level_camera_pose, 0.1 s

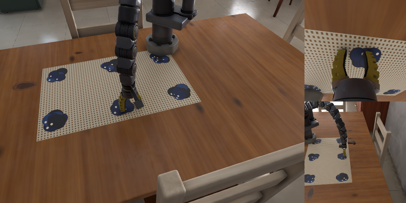R -78 559 494, 0 100 0, -95 0 -32, 42. Camera 576, 0 74 68, 100 0 0
R481640373500600500405500468042

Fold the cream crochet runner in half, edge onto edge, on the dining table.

R482640372500600500405500468040
